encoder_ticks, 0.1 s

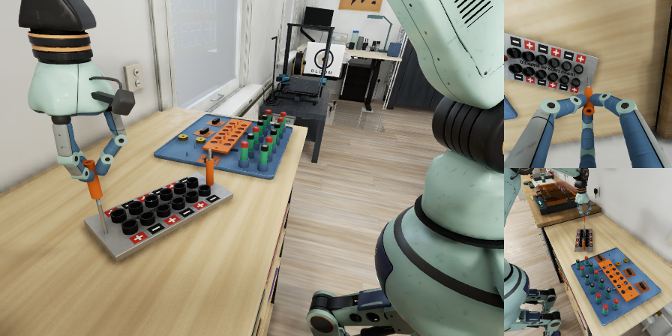R joints -27 28 77 -5 65 -24, 498 251 137, 1 0 -100, 60 80 0, 9, tips 0 -10 146, 10 7 146, -14 7 146. Torso joints 201. Base. Camera 168 508 353, 28 -83 -49, -93 -35 6
1742,2372,2922,1986,2789,1774,9,0,-10,146,10,7,146,-14,7,146,201,0,0,2048

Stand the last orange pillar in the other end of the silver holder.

1742,2373,2927,1986,2782,1774,0,0,0,140,-5,-1,137,2,-2,136,201,0,0,2048
